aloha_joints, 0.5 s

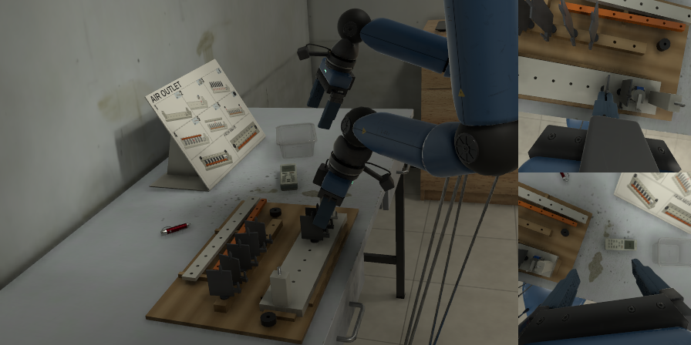R joints 2 -18 128 0 -85 146, 407 -226 217, 42 -1 -91, 48 -85 23, 94. L joints -45 -18 103 -18 -69 49, 338 49 77, 40 0 -92, 0 -100 0, 2. Torso joints 788. Base. Camera 40 1060 645, 36 -85 -39, -93 -34 -10
[-0.780, -0.315, 1.801, -0.308, -1.200, 0.847, 0.02, 0.034, -0.316, 2.237, 0.006, -1.488, 2.551, 1.00, 0.788, 0.000, 0.000, 0.000]

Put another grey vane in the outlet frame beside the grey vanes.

[-0.780, -0.313, 1.798, -0.309, -1.198, 0.848, 0.18, 0.035, -0.316, 2.236, 0.007, -1.487, 2.551, 1.00, 0.788, 0.000, 0.000, 0.000]
